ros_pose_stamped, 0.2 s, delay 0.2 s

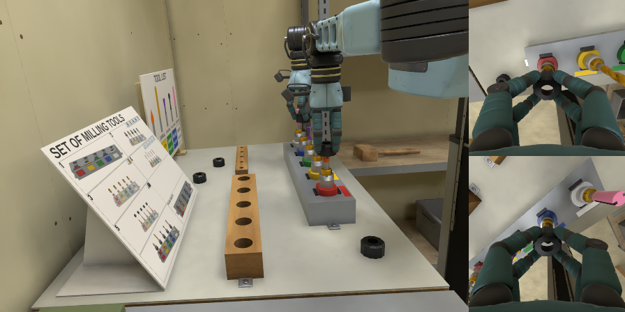R 332 -185 181, 0 0 -100, -59 -80 0, 15, tips 20 -14 129, 19 17 130, -19 17 130, -19 -16 130. L 326 116 170, 0 0 -100, -15 -99 0, 15, tips 20 15 129, 19 -16 130, -19 -16 130, -19 17 130. Base. Camera 474 827 376, 7 -95 -29, -100 -5 -9
right_pose: {position: {x: 0.3324, y: -0.1846, z: 0.1810}, orientation: {x: 0.950, y: -0.313, z: 0.000, w: 0.000}}
right_gripper: {position: 0.0153}
right_thumb: {thumb_x: 0.0197, thumb_y: -0.0142, thumb_z: 0.1292}
right_index: {index_x: 0.0186, index_y: 0.0173, index_z: 0.1303}
right_middle: {middle_x: -0.0186, middle_y: 0.0170, middle_z: 0.1305}
right_ring: {ring_x: -0.0186, ring_y: -0.0158, ring_z: 0.1303}
left_pose: {position: {x: 0.3259, y: 0.1156, z: 0.1699}, orientation: {x: 0.997, y: -0.076, z: -0.001, w: 0.000}}
left_gripper: {position: 0.0148}
left_thumb: {thumb_x: 0.0199, thumb_y: 0.0151, thumb_z: 0.1285}
left_index: {index_x: 0.0186, index_y: -0.0158, index_z: 0.1302}
left_middle: {middle_x: -0.0186, middle_y: -0.0162, middle_z: 0.1299}
left_ring: {ring_x: -0.0186, ring_y: 0.0173, ring_z: 0.1299}
base: {forward: 0.0000, left: 0.0000, turn_left: 0.000}

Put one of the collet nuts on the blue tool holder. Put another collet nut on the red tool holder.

right_pose: {position: {x: 0.3324, y: -0.1850, z: 0.1639}, orientation: {x: 0.950, y: -0.313, z: 0.000, w: 0.000}}
right_gripper: {position: 0.0004}
right_thumb: {thumb_x: 0.0177, thumb_y: 0.0098, thumb_z: 0.1172}
right_index: {index_x: 0.0206, index_y: -0.0237, index_z: 0.1023}
right_middle: {middle_x: -0.0176, middle_y: -0.0242, middle_z: 0.1014}
right_ring: {ring_x: -0.0176, ring_y: 0.0242, ring_z: 0.1014}
left_pose: {position: {x: 0.3258, y: 0.1153, z: 0.1526}, orientation: {x: 0.997, y: -0.077, z: -0.001, w: 0.000}}
left_gripper: {position: 0.0005}
left_thumb: {thumb_x: 0.0180, thumb_y: -0.0074, thumb_z: 0.1170}
left_index: {index_x: 0.0196, index_y: 0.0242, index_z: 0.1022}
left_middle: {middle_x: -0.0176, middle_y: 0.0218, middle_z: 0.1039}
left_ring: {ring_x: -0.0176, ring_y: -0.0227, ring_z: 0.1029}
base: {forward: 0.0000, left: 0.0001, turn_left: 0.000}
